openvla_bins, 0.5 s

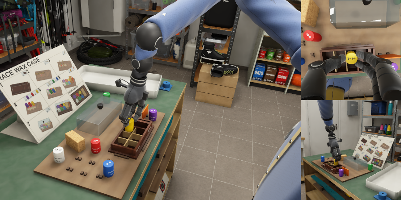R -84 77 1022, -21 80 57, 44 -44 78, 26, tips 0 -25 176, 15 24 178, -15 23 178. Camera 687, 6 -86 -51

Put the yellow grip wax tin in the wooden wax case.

127 142 137 128 128 128 19 128 128 128 128 128 128 128 128 128
